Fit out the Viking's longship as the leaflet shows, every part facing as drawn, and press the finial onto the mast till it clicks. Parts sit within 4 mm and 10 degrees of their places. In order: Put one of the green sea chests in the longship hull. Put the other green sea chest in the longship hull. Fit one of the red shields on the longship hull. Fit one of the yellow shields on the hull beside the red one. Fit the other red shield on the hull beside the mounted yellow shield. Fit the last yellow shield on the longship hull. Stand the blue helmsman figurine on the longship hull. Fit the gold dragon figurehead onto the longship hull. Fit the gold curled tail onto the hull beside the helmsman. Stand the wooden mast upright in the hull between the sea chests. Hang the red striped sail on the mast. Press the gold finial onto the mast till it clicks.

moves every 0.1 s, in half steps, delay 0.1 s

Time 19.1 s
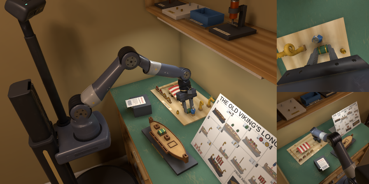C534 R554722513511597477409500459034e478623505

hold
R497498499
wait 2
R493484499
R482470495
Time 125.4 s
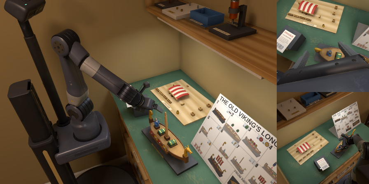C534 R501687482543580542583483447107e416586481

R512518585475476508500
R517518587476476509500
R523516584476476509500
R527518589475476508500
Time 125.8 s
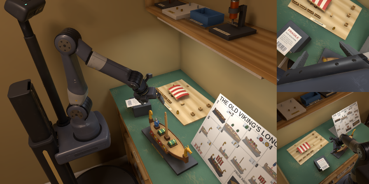C534 R504692504529591530593480469110e422586486

R531518587475476508500
R535518587475476508500
R541516589477476509500
R543516586477478509500
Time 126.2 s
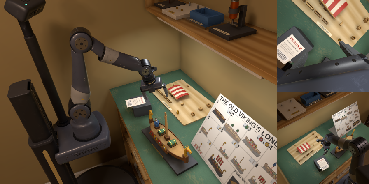C534 R510695521521596517597481488110e432589492

R548516586477478507500
R549516583477478507500
R551514582477478507500
R550514580477478507500
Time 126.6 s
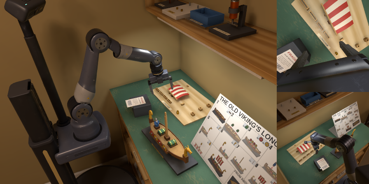C534 R521699542513599500599487510110e451600509

R548516577477476507500
R546518569477476507500
R546520558478480506500
R553534550488488503500
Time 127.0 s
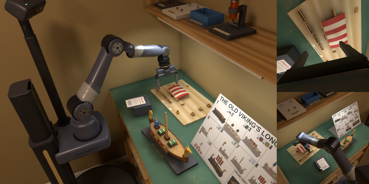C534 R530703557509599485596495527110e460612521

R558548543
R547550524
R528540509
R513520500
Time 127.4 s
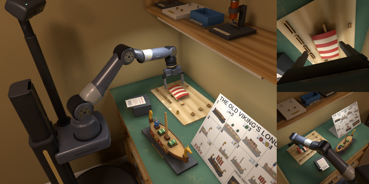C534 R541713567508598480595499532110e472632531

hold
hold
hold
hold
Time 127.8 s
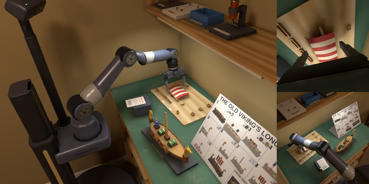C534 R543715567508598481595498532110e472633531

R498498496
R497498495
hold
hold
R499498498
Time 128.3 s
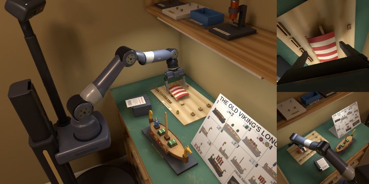C534 R542715567508598481595498532110e472632531

hold
R499500498
R499514498
R500526500
R500528500
R499520498
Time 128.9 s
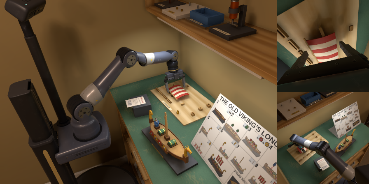C534 R543719567508598481595498532110e473634531

R498510496
R499502498
hold
R499498498500500500495
hold
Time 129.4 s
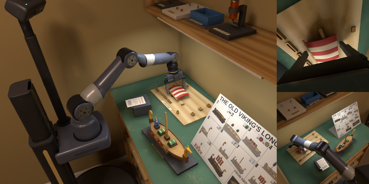C534 R543721567508598481595498532110e473635531

R499498498500500500495
hold
R499498498500500500495
hold
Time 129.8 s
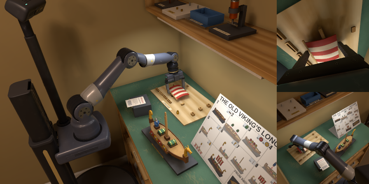C534 R543721567508598480595499532098e473635532

R499498498500500500495
hold
R499498498500500500495
hold
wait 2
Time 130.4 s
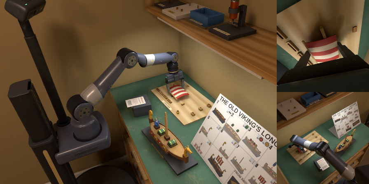C534 R543721567508598480595499532093e473635532

R499498498500500500505
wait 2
R497480499
R492460497
R474436492
R461422488
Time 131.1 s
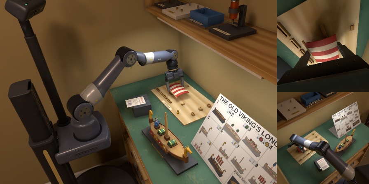C534 R540713566508598480595499532093e471630530

R454422473503504501500
R453438458504510505500
R460458455510518511500
R466472461516524515500
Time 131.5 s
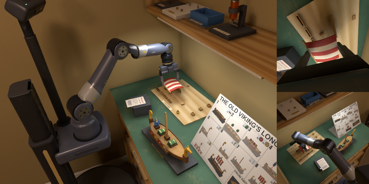C534 R531700559503599484597501525093e463616523

R467478463517528516500
R467476458517530516500
R465478455517528516500
R462478449519528516500
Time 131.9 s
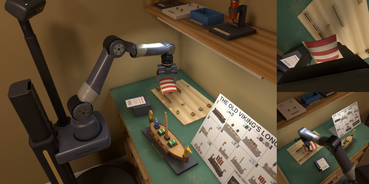C534 R525696552491599496599509507093e461611516

R464478448517528516500
R464478448517528516500
R463478447517530516500
R463478447517530516500
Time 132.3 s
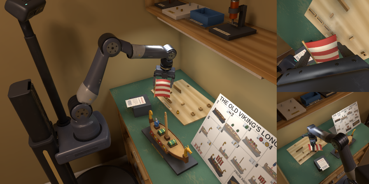C534 R518692541480597512597522487093e457604506

R464478448517528516500
R465476450517528516500
R467476449517528516500
R468476447517528516500
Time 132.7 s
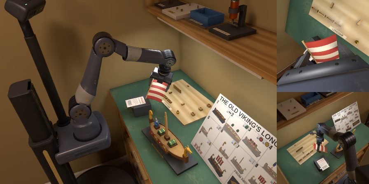C534 R509686528472591532587538469093e451597494

R471478449516528515500
R474478450517528516500
R476476450519528516500
R478476449519528516500
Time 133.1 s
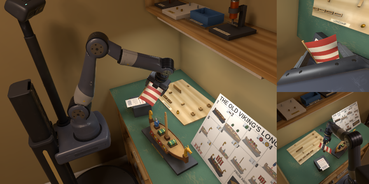C534 R504682517470582549573553457093e447594486

R478476449517528516500
R478476450517528516500
R484478452518528514500
R486478451518528509500
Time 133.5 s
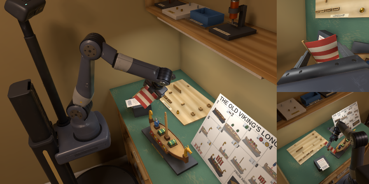C534 R500677507473572564558565451093e444593480

R488476452519528507500
R490476452520530504500
R493478452521530503500
R495478453521530503500
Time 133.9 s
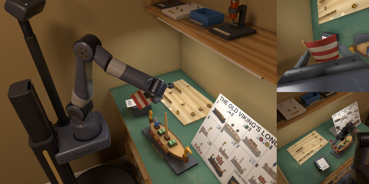C534 R498672495488559580542576451093e439592473

R497476453521530501500
R497476453519530502500
R499476452520530504500
R501476451521530503500
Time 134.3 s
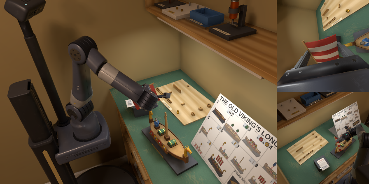C534 R498666485506546589530584454093e435591468

R503476450521530501500
R503476450521530501500
R505478451521530503500
R507478450521530503500
